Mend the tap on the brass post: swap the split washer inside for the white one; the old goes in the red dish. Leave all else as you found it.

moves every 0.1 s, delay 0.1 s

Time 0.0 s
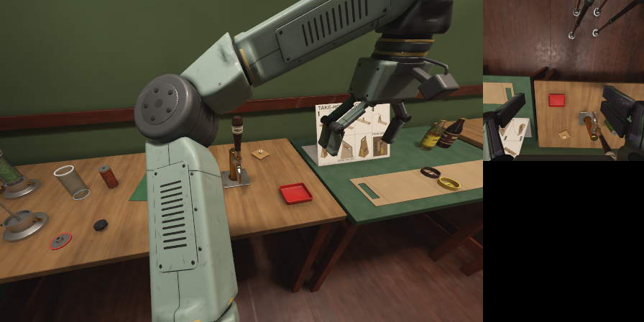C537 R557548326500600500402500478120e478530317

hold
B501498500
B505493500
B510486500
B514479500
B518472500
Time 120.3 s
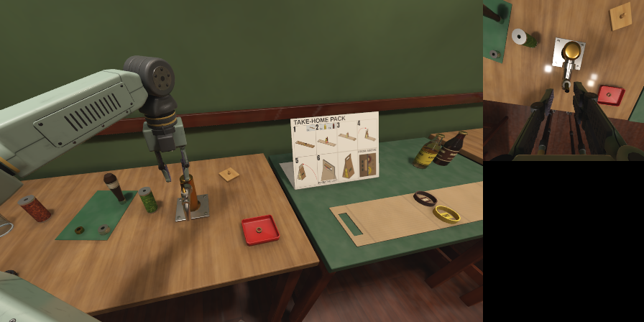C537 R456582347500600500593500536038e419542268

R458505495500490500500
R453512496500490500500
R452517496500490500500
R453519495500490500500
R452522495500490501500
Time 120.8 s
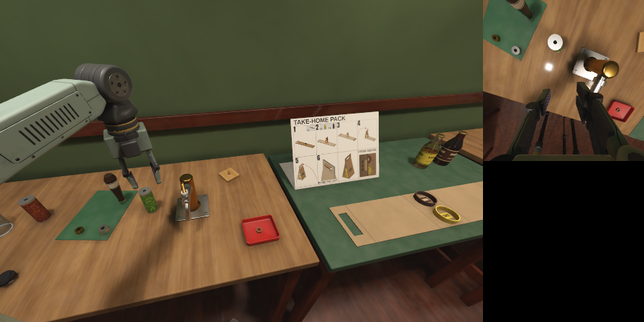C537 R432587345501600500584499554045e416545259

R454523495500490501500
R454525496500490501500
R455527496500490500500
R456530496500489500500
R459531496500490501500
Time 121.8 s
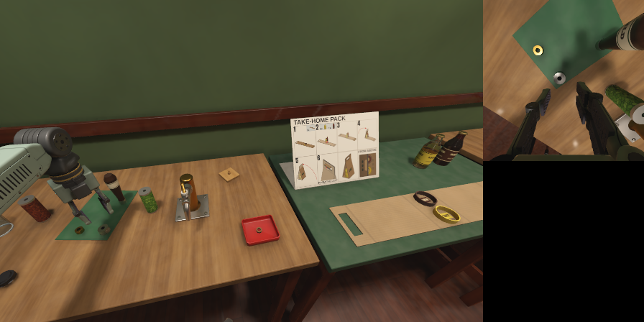C537 R389619341500600500559500581045e409561253

R494520500500489500500
R498513500500492501500
hold
hold
hold
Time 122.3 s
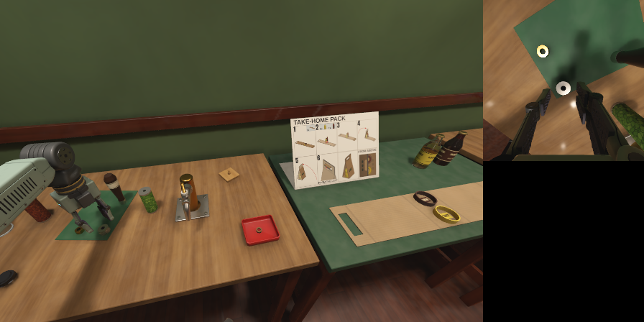C537 R387626341500600500548500588045e408566253

R500504500
R500509500
R500514500
R500517500
R500517500
R500513500
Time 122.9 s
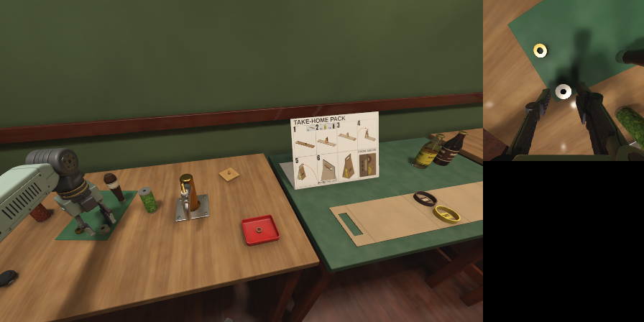C537 R387632341500600500548500588045e408568253

R500510500
R500506500
R500503500
hold
R500500500500500500460
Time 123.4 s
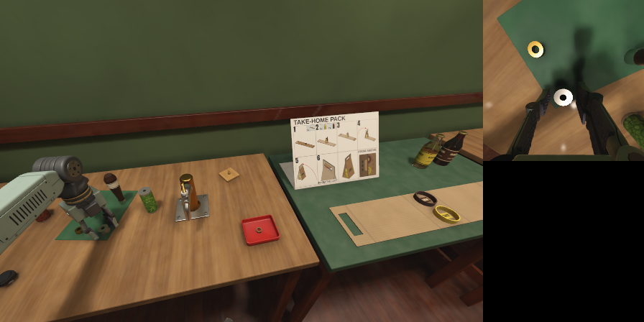C537 R387636341500600500548500588045e407570253

R500500500500500500460
R500500500500500500460
R500500500500500500460
hold
hold
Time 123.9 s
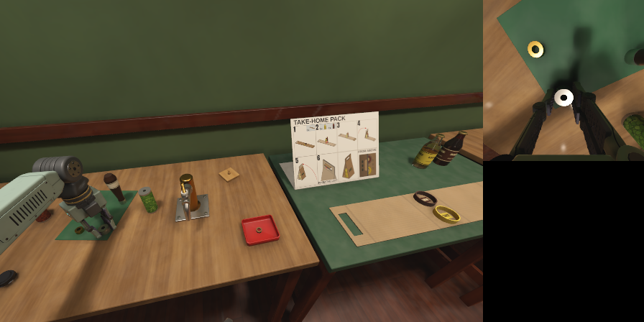C537 R387636341500600500548500588029e407570253

hold
hold
hold
hold
R500497500
R500494500500499500500
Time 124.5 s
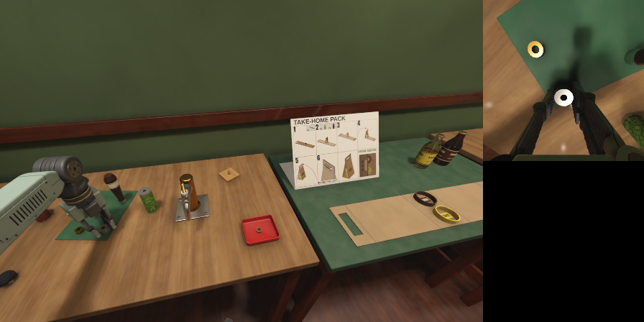C537 R387636341500600500548500588029e407570253

R500489500500494500500
R500486500500489500500
R502481500500487500500e501494499
R505476500500487500500e502490498
R512470501500486500500
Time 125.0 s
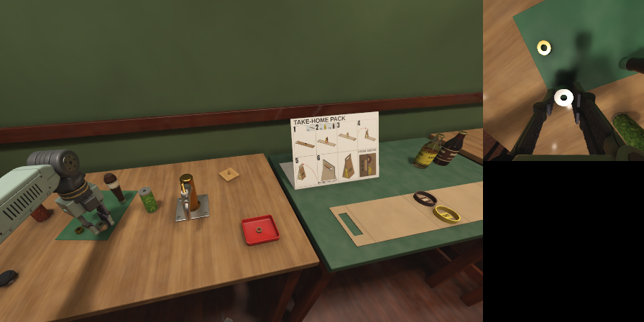C537 R387630341500600500536500593029e408568253

R520465502500486500500
R528462503500487500500
R533462503500487499500
R537464504500487499500
R539466504500487499500
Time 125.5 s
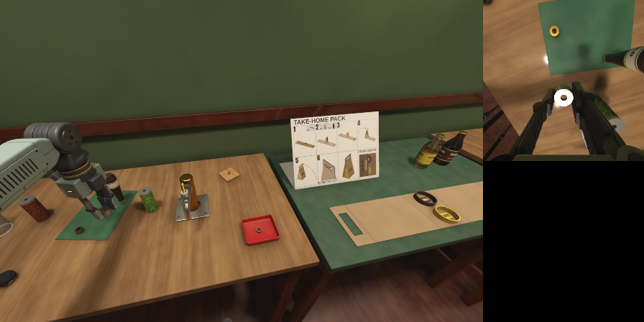C537 R399612342500600500512500599029e410557252

R541468504499486500500
R541469504499486500500e508481506
R544470505500486499500e504492509
R544472505500487499500e504493510
R544475505500487499500e507488512
